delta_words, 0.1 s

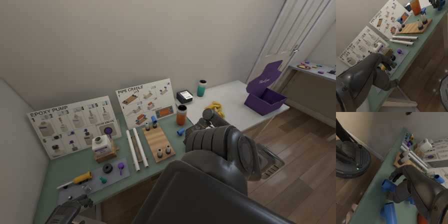R 151 660 425, -1 100 0, -91 -1 -41, 39, tips 15 20 124, 23 74 126, 7 74 126, -10 40 66, -22 39 60. L -305 566 67, 0 98 17, -1 17 -98, 35, tips 15 -22 124, 24 -72 126, 6 -72 125, -10 -40 66, -21 -39 59. Base. Head -59 42. Camera 705, 0 67 74, 100 0 0

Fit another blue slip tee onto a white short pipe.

R left 1 tipaway 0 close 20t500511500i500488500m500488500r500500499l500500500 L right 0 tipaway 0t500501500i500500500m500500500r500500499l500500499 B500500500
